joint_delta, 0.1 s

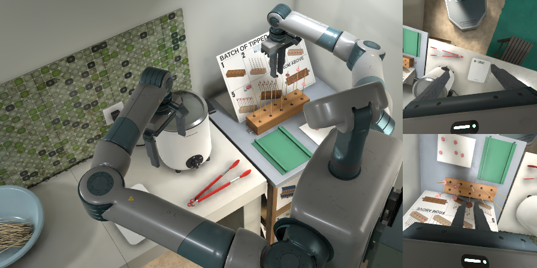R joints 37 69 -26 78 71 -98 20, 532 -683 227, 0 0 -100, 39 92 1, 23. L joints 97 11 -84 92 -82 97 -98, 577 -38 411, 0 0 -100, 0 100 0, 128. Torso joints 813. Base. Camera -92 690 1518, 41 -54 -74, -85 -53 -8

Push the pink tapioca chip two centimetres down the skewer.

R501499500498500500498488 B500500500
